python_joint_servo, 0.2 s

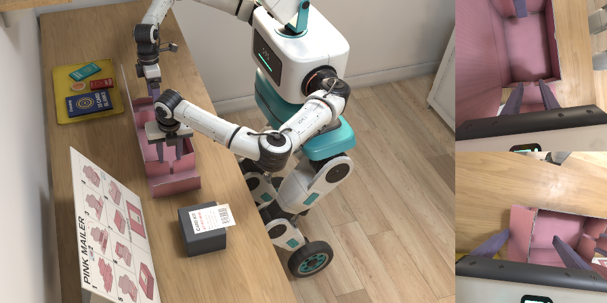R joints 108 34 -103 93 -70 77 -119, 487 -113 85, 2 18 -98, 8 98 18, 120. L joints 95 35 -86 86 -79 88 -43, 513 127 84, 0 -20 -98, -100 9 -2, 42. Torso joints 267. Base. Camera 748 1175 1199, -26 -65 -72, -93 37 1
right.servo_j([1.888, 0.600, -1.800, 1.627, -1.222, 1.352, -2.078])
right.gripper.move(0.120)
left.servo_j([1.663, 0.605, -1.503, 1.504, -1.378, 1.533, -0.747])
left.gripper.move(0.042)
torso.move(0.267)
base.move(0.000, 0.000, 0.000)

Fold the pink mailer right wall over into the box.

right.servo_j([1.826, 0.766, -1.767, 1.682, -1.206, 1.272, -2.191])
right.gripper.move(0.127)
left.servo_j([1.636, 0.593, -1.522, 1.483, -1.388, 1.524, -0.758])
left.gripper.move(0.045)
torso.move(0.265)
